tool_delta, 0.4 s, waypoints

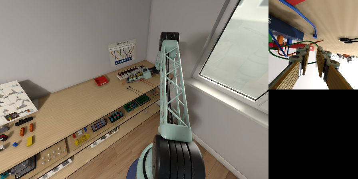R -41 695 939, -93 34 -13, 13 0 -99, 20. Base. Camera 752, 0 68 73, 100 0 0

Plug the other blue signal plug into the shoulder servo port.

R509500515498500499500 B500500500
